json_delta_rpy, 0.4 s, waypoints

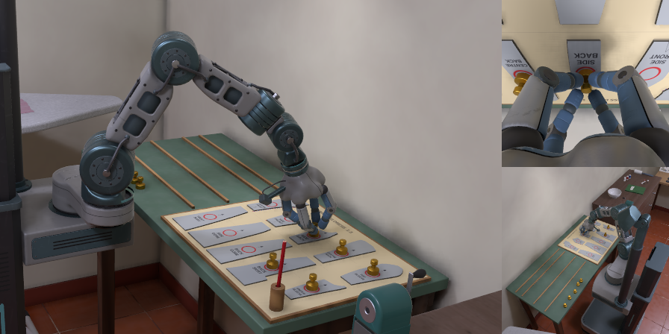R 515 -306 36, 41 -1 -91, 66 70 29, 17, tips 0 -17 157, 19 0 158, 0 19 158, -17 0 158. Base. Camera -473 -1566 770, 50 79 -35, 86 -51 7

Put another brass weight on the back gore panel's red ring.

{"arm": {"position": {"x": 0.0, "y": 0.0, "z": 7.3}, "rotation": {"roll": 0.0, "pitch": 0.8, "yaw": 0.0}, "grip": 0.18, "thumb": {"thumb_x": 0.0, "thumb_y": -7.6, "thumb_z": 0.0}, "index": {"index_x": 5.4, "index_y": 0.0, "index_z": -0.1}, "middle": {"middle_x": 0.0, "middle_y": 5.1, "middle_z": -0.5}, "ring": {"ring_x": -7.2, "ring_y": 0.0, "ring_z": -0.1}}, "base": {"forward": 0.1, "left": 0.0, "turn_left": 0.0}}
